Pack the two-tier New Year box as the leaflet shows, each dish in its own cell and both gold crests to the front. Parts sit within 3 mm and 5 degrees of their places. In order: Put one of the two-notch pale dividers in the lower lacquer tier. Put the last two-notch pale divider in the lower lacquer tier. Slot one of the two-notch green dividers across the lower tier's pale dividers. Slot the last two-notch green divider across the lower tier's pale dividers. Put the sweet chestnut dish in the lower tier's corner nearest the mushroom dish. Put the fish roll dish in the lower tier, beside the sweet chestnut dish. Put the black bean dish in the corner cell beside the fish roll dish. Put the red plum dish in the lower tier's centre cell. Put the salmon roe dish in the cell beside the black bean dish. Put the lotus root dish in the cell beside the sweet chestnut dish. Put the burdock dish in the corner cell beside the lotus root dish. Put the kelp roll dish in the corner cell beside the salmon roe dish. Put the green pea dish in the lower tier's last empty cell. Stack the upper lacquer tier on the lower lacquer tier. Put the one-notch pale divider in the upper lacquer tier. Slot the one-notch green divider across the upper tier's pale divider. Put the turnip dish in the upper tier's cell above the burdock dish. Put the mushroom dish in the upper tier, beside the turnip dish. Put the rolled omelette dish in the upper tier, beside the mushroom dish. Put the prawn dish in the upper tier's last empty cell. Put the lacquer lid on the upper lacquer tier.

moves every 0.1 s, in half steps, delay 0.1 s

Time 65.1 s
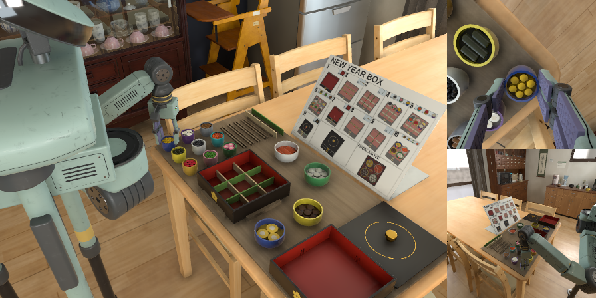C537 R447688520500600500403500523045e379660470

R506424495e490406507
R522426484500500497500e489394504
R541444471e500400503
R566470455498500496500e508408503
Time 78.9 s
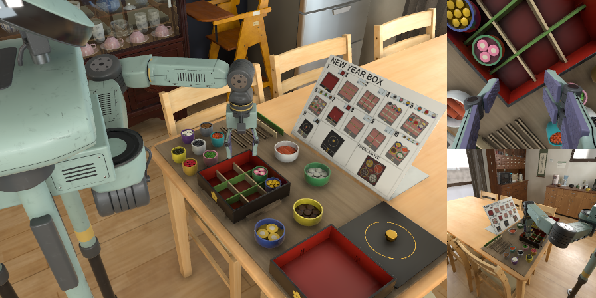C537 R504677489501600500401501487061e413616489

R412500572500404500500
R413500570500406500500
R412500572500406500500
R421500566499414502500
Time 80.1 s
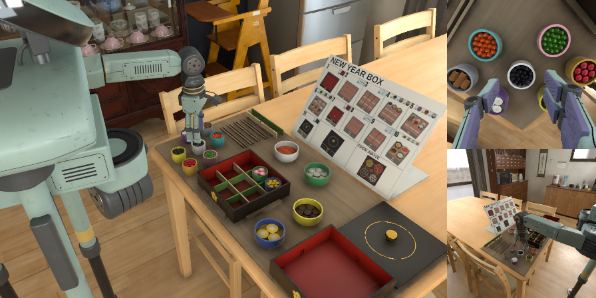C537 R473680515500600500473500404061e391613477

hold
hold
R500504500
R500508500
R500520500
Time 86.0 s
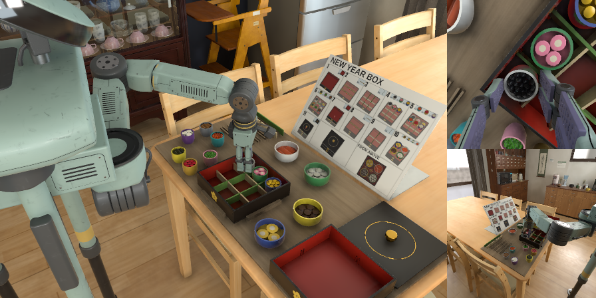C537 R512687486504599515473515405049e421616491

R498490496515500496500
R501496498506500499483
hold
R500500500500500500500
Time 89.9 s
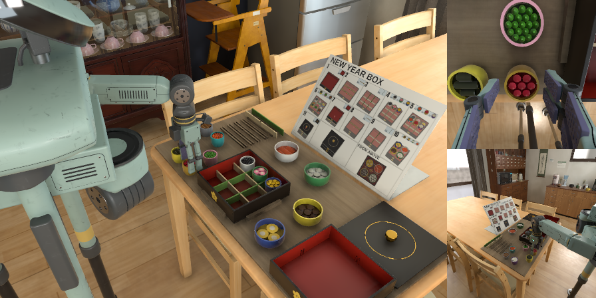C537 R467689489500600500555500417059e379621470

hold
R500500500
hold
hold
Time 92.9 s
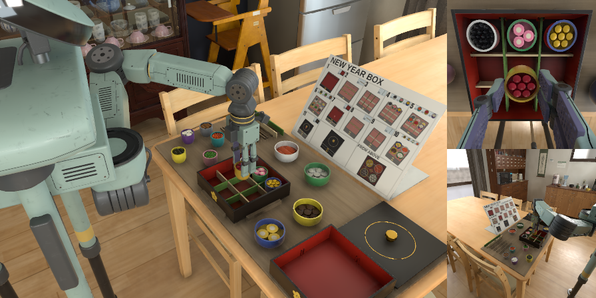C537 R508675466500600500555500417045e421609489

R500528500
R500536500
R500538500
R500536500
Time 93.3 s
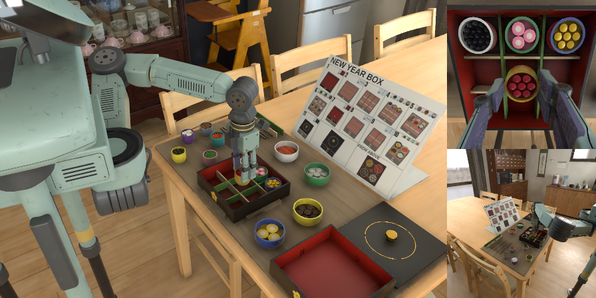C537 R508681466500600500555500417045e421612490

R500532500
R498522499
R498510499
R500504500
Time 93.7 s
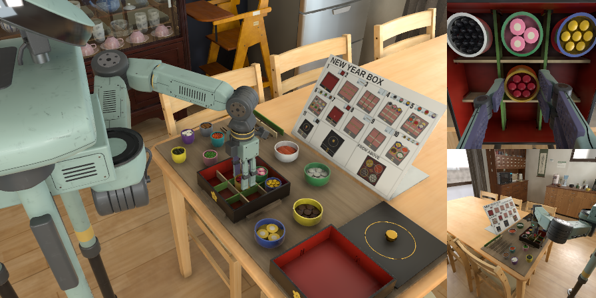C537 R508687466500600500555500416045e422614491

hold
hold
R500500500500500500510
R500500500500500500504
hold
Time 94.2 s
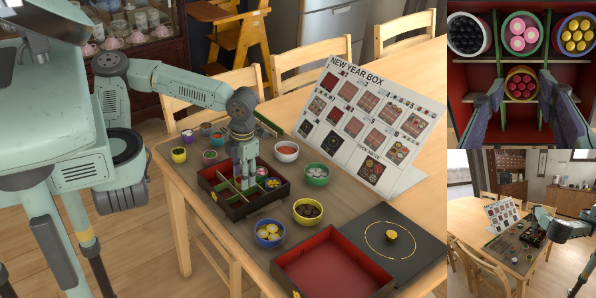C537 R508687466500600500555500417045e422615491

hold
R500494500
R500480500
R500464503500500500512
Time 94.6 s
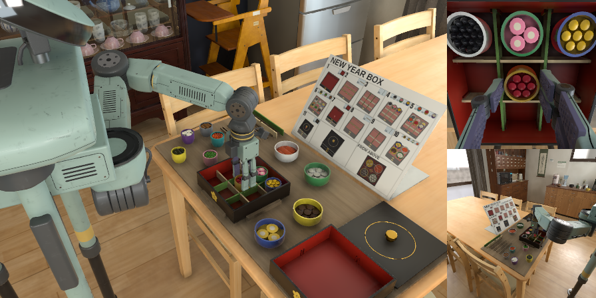C537 R508687466500600500555500416049e422614491

R498450506500498500500
R493454520500486500500
R487474540500468500500
R477492570499446502500
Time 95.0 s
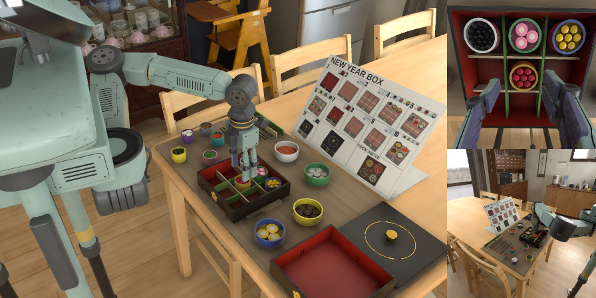C537 R507677469500600500561500420061e418610489

R468500596499426502500
R461500613502414501500e454518491
R459500619503408500500e459530495
R458502623500404500500e466516492
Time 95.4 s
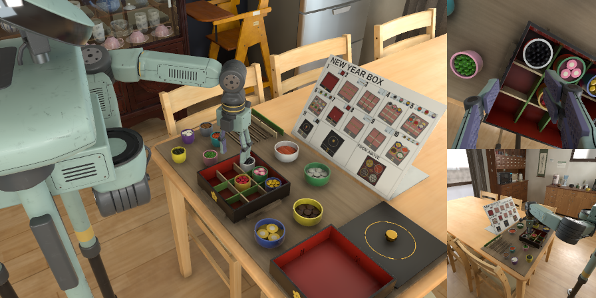C537 R500677490500600499594500465061e409612486

R459502622502406501500e482498491
R462500619502410501500
R465500604502420501500
R472500584502436501500
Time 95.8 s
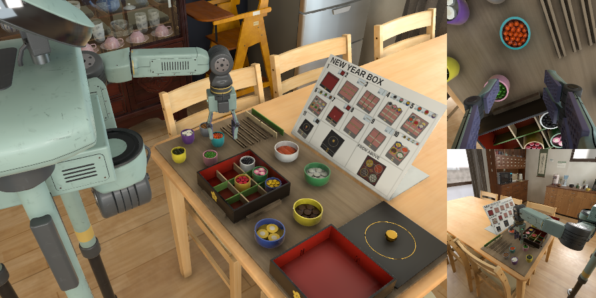C537 R493677512500600499597500523061e407612485

R483502552503460500500
R493508527503478500500
R497514510
R500514503
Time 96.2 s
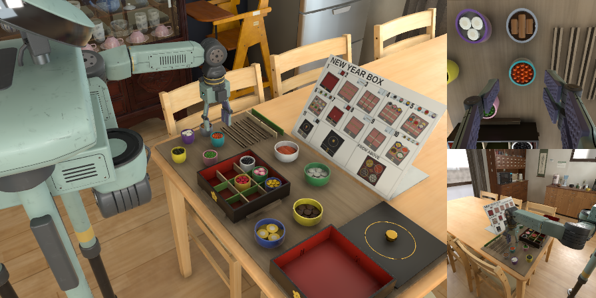C537 R488678525500600499583500555061e407612485

hold
hold
hold
R500504500
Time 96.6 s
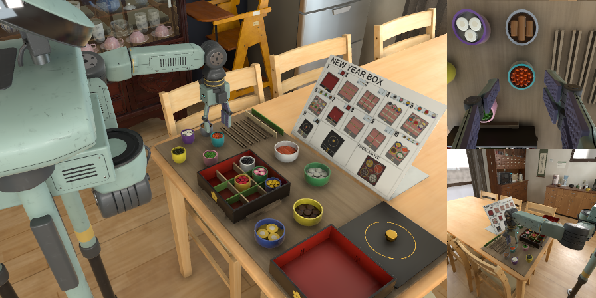C537 R488679525500600500583500555061e407612486

R500508500
R501520498
R502530497
R502536497
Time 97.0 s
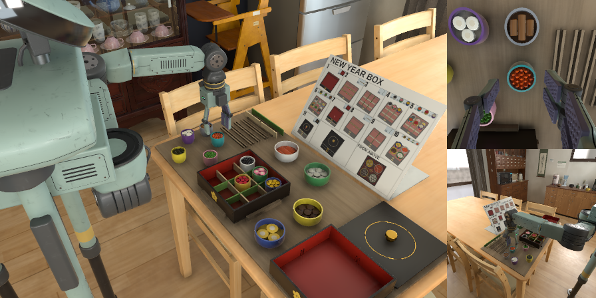C537 R489683525500600500583500555061e407614486

R501534498
R500526500
R500514500500500500479
R500506500
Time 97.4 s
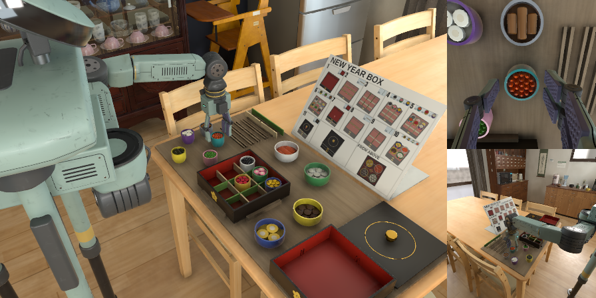C537 R489689525500600500583500555061e407616487

hold
hold
hold
R500488500
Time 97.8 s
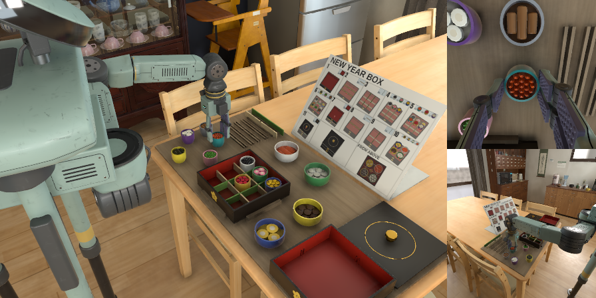C537 R489689525500600500583500555046e407617487

R500474500
R500444497500500500492
R502422491
R505428474
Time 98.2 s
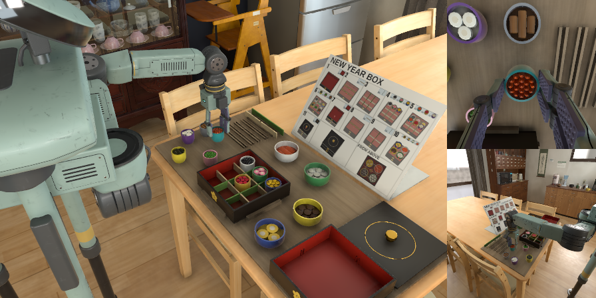C537 R489681524500600500583500555045e407614486

R511450448e492492494
R520476420500500500500e487514500
R525492396e491506498
R527500383
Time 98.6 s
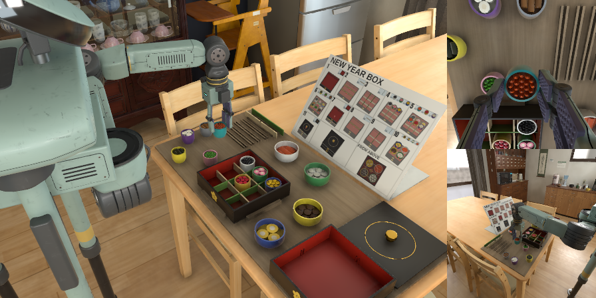C537 R492672511500600501583499555045e405611484

R527500380498500499500e505486496
R526500387e507516510
R522500404e514522515
R517504430498500499500e513510510
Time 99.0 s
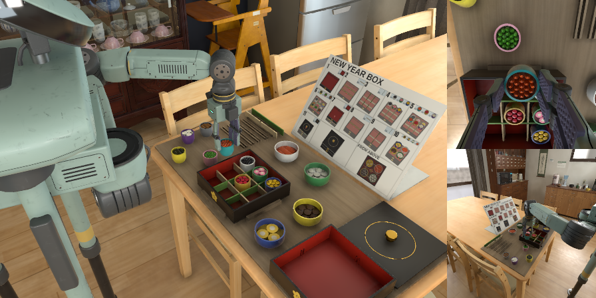C537 R497672487501600501583498555045e406610484

R511506456
R506510479
R502514494
hold
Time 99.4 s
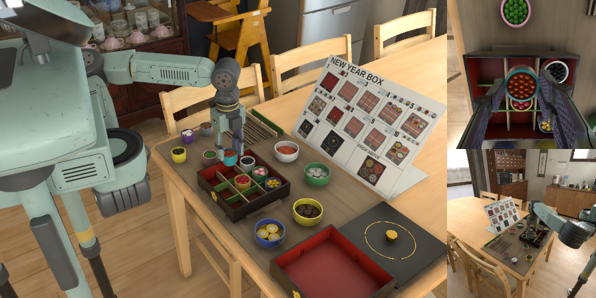C537 R499673479501600501583499555045e408611486

R500504500
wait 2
R500502500
R500506500
R502518501
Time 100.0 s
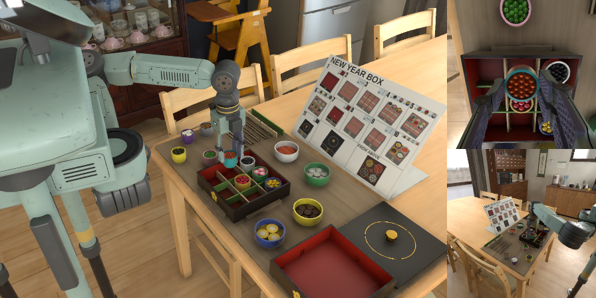C537 R499675479501600501583499555045e408612486

R502528501
R500536500
R500538500
R500538500
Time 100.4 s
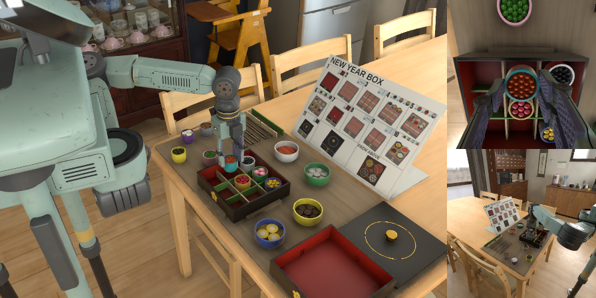C537 R499680479501600500583499555045e409614487

R500532500
R500522500
R500512500
hold
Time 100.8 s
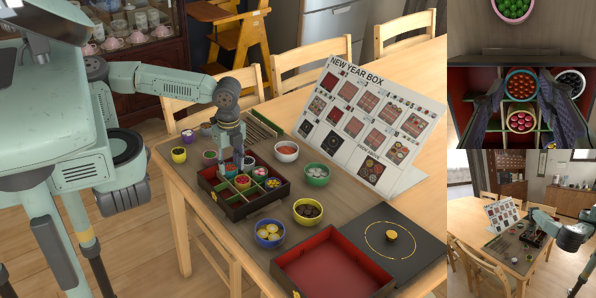C537 R499687479501600500583499555045e409617488

hold
R500500500500500500510
R500500500500500500504
hold
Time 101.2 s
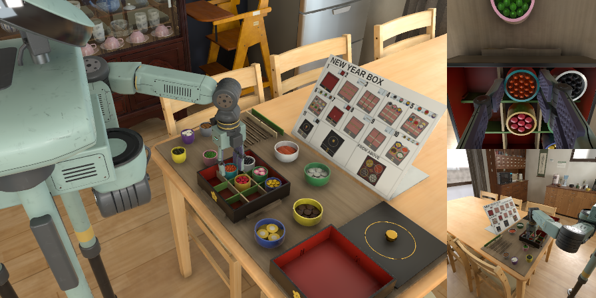C537 R499687479501600500583499555046e409617488

hold
hold
hold
hold
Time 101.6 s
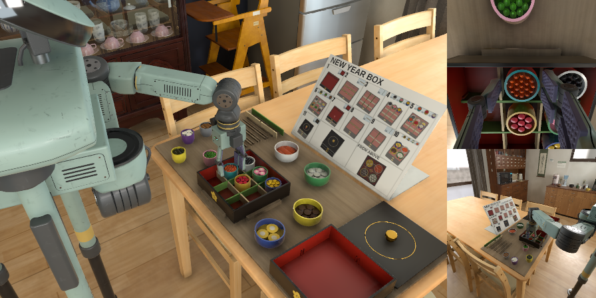C537 R499687479501600500583499555054e409617488

hold
R500498500
R500488500
R500472500500500500512
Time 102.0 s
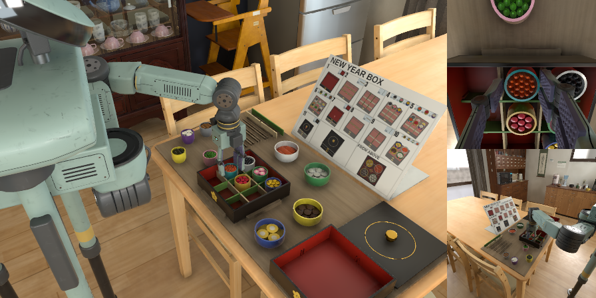C537 R499687479501600500583499555049e409617488

R498456503
R494448508
R481464526e478496489
R465486547
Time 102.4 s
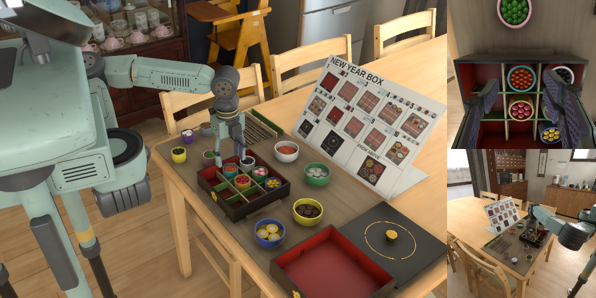C537 R497677482501600501583498555061e406613486

R448498573
R435500591
R425500604
R425502604500500503500
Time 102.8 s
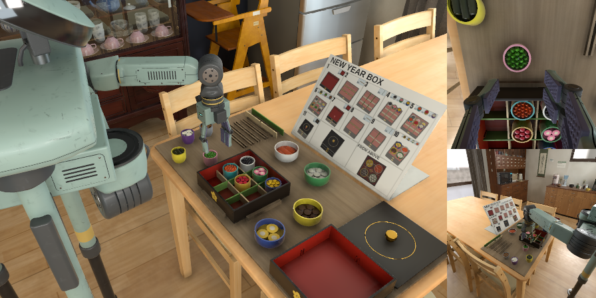C537 R485677500502600500583499555061e395617481

R425502604
R424500606
R431500596e483514492
R441500583e491514498
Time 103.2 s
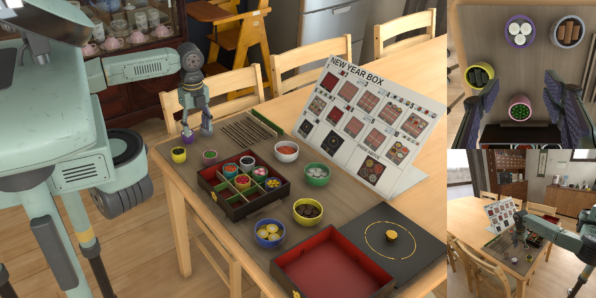C537 R469677521501600499583500555061e389620478

R459502559e497510500
R477504535
R491510516
R498516506
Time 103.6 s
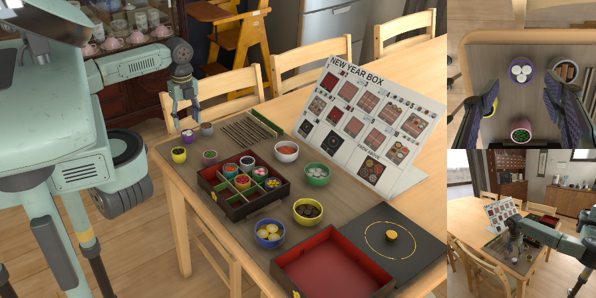C537 R463678530501600500583500555061e389621478

R500512500
hold
hold
hold
R500504500499500502500
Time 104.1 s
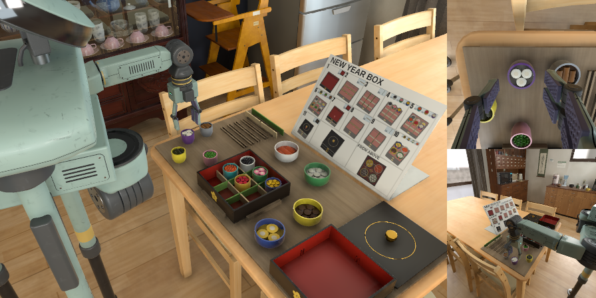C537 R463679530500600500583500555061e389622478

R500508500
R500520500
R500530500
R500536500
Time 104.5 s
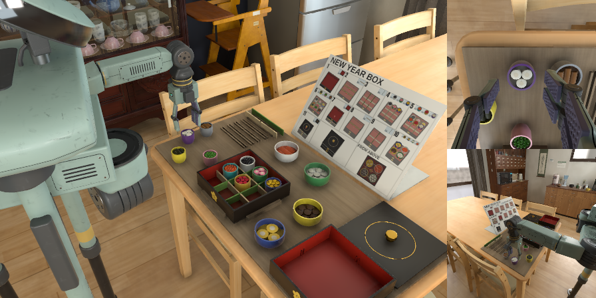C537 R463681530500600500583501555061e389623478

R500534500
R500524500
R500512500500500500479
R500506500
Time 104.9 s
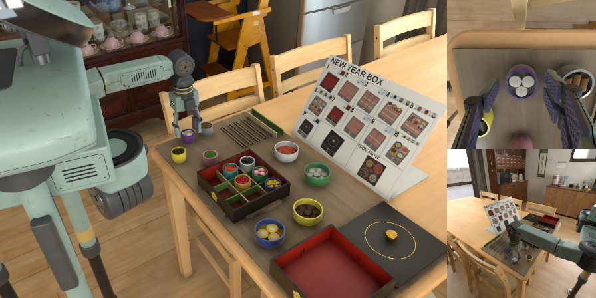C537 R463688530499600500583501555061e389626479

R500504500
hold
hold
hold
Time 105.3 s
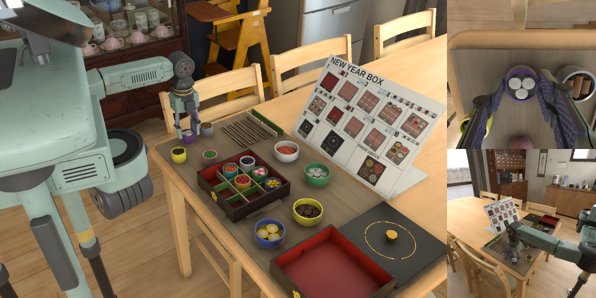C537 R463689530500600500583501555046e389626479

hold
R500500500500500500492
hold
hold
R500488500
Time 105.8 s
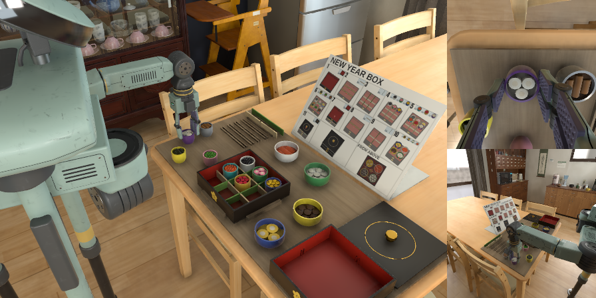C537 R463689530500600500583501555045e389626479

R501470498
R502440497
R506420492
R520430473
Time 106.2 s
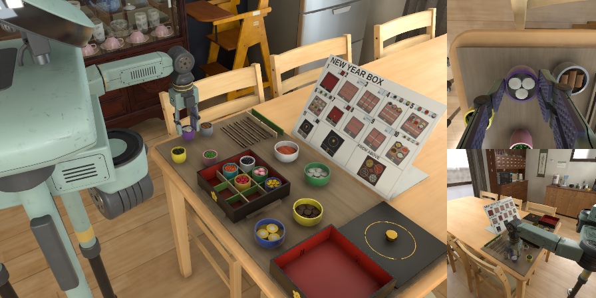C537 R463680530500600500583500555045e389621478

R535456449500500500500
R556478422
R567492403e512490507
R574500393
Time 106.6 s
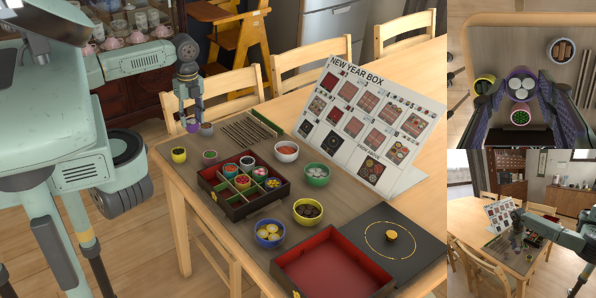C537 R470672520500600501583500555045e390616478

R576500392498500499500
R577500390
R578500388
R578500391
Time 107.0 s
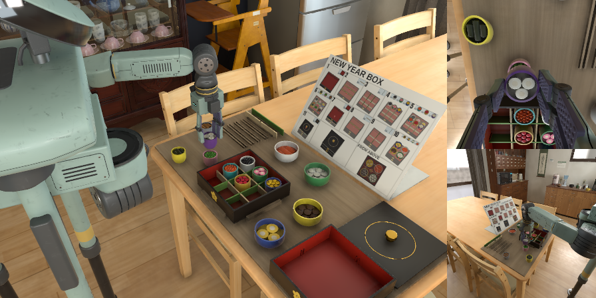C537 R488672494500600501583500555045e400611482

R577500390500500497500
R578500388e583480526
R576500392e593502532
R572500399e601514532
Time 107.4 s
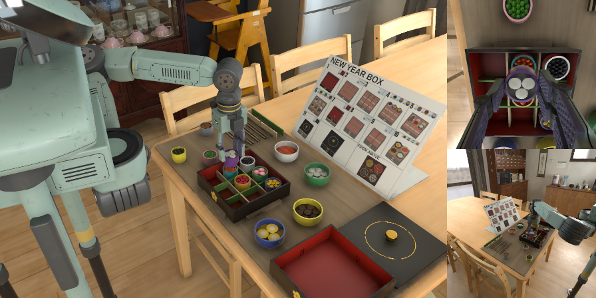C537 R502672474500600501583499555045e412607486

R566500407e598506523
R549500431e574496511
R528504459
R513510482
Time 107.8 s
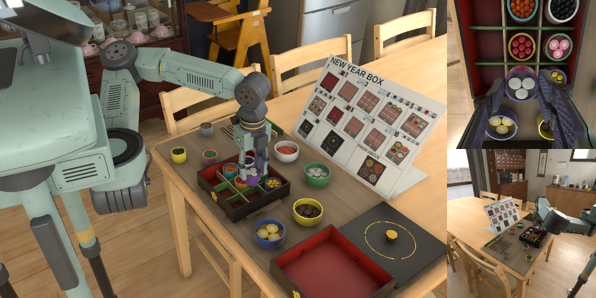C537 R516672454500600501583499555045e434608491

R504514495
R501510498
R500504500
hold
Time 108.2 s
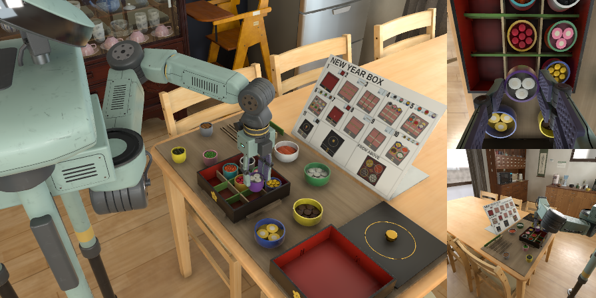C537 R517674453501600501583499555045e435608491

hold
R500502500
R500506500
R500518500
R500528500
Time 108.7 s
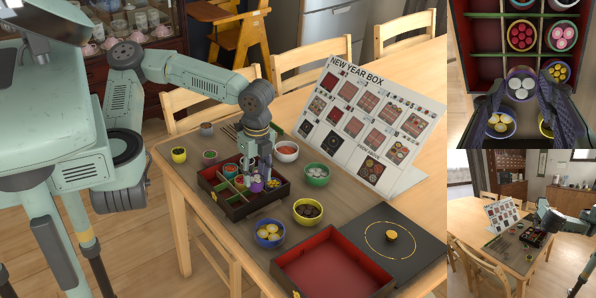C537 R517675453501600501583499555045e435609491

R500536500
R500538500
R500536500
R500532500
